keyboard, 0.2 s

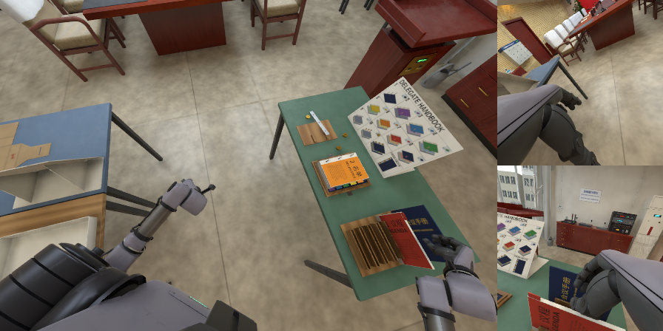R 654 667 -10, 4 87 49, 96 -16 22, 17, tips 15 31 124, 22 63 125, 5 63 125, -12 63 122, -32 64 110. L -248 803 207, 4 100 5, 72 0 -69, 96, tips 15 12 123, 26 -105 124, 5 -106 125, -16 -106 122, -40 -102 103. Base. Camera 878, 0 92 39, 100 0 0

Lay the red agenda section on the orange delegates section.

R> d4 f18 s9 q1 l1
